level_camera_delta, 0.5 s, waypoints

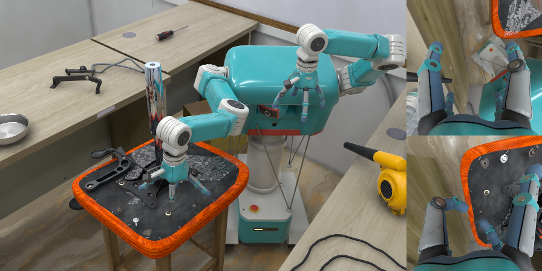R -61 833 859, -1 100 0, 8 0 100, 30, tips 0 -22 111, 95 0 110, 0 21 111, -95 0 110. L 308 663 1075, 0 100 0, -100 0 -1, 126, tips 0 73 123, 73 0 123, 0 -73 123, -73 0 123. Camera 1604, 2 59 81, 100 -3 0

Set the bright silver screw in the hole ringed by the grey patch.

R501523502498500499501t500500500i502500499m500501500r498500499 L500500501500500500500
